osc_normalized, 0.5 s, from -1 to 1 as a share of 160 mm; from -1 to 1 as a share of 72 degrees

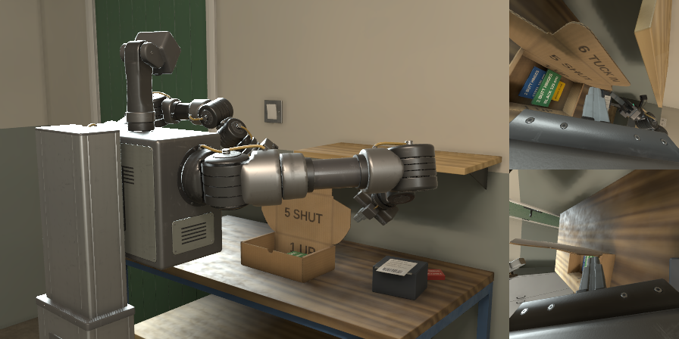R 656 -195 180, 29 76 -57, 36 -64 -67, 0. L 601 38 277, 58 -50 -65, 14 -72 68, 0. Base. Camera -759 -1103 598, 72 67 -17, 68 -73 -1

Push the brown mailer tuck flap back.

[0.057, 0.022, -0.001, 0.007, 0.002, 0.004, 1.00, 0.381, 0.041, 0.176, -0.107, -0.004, 0.023, 1.00, 0.000, 0.000, 0.000]
